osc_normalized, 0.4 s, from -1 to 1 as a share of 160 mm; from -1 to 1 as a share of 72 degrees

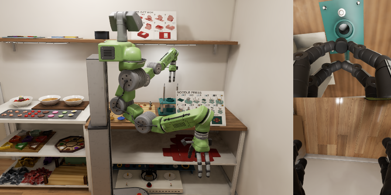R 379 -422 926, 0 0 -100, 0 100 0, 126, tips 18 -74 147, 18 74 147, -18 74 147, -18 -74 147. L 486 606 1103, -1 -1 -100, 25 97 -1, 15, tips 18 14 147, 18 -17 147, -18 -6 144, -18 6 143. Base. Camera 31 -1218 1522, 11 95 -30, 99 -12 1

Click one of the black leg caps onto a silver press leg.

[0.000, 0.000, 0.000, 0.000, 0.000, 0.000, -1.00, 0.000, 0.000, 0.000, 0.000, 0.000, 0.000, 0.000, 0.000, 0.000, 0.000, 0.000, 0.000, 0.424, -0.272, -0.133, -0.001, 0.000, 0.048, 1.00, 0.000, 0.000, 0.000, 0.000, 0.000, 0.000, 0.000, 0.000, 0.000, 0.000, -0.007, -0.002, 0.000, 0.000, 0.000]
